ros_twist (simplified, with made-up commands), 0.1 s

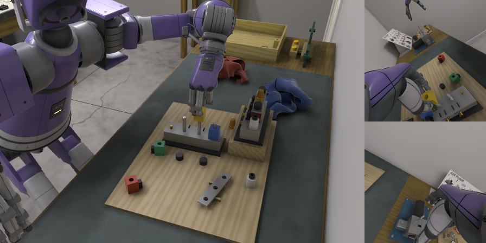R 416 -375 248, 0 0 -100, 100 0 0, 96, tips 15 -12 123, 21 106 124, 4 106 125, -13 107 122. L 438 138 133, 1 0 -100, -29 96 0, 21, tips 15 -28 124, 24 -63 125, 6 -64 126, -10 -42 56. Base. Camera 790 -486 603, -44 68 -58, 84 55 0

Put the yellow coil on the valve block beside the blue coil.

right_twist: {linear: {x: 0.000, y: 0.000, z: 0.000}, angular: {x: 0.00, y: 0.00, z: 0.00}}
right_gripper: {position: 0.096}
right_thumb: {thumb_x: 0.000, thumb_y: 0.000, thumb_z: 0.000}
right_index: {index_x: 0.000, index_y: 0.000, index_z: 0.000}
right_middle: {middle_x: 0.000, middle_y: 0.000, middle_z: 0.000}
right_ring: {ring_x: 0.000, ring_y: 0.000, ring_z: 0.000}
left_twist: {linear: {x: -0.001, y: -0.003, z: -0.040}, angular: {x: 0.00, y: 0.00, z: 0.00}}
left_gripper: {position: 0.006}
left_thumb: {thumb_x: 0.000, thumb_y: 0.000, thumb_z: 0.000}
left_index: {index_x: 0.000, index_y: 0.000, index_z: 0.000}
left_middle: {middle_x: 0.000, middle_y: 0.000, middle_z: 0.000}
left_ring: {ring_x: 0.000, ring_y: 0.000, ring_z: 0.000}
cmd_vel: {linear: {x: 0.000, y: 0.000}, angular: {z: 0.00}}
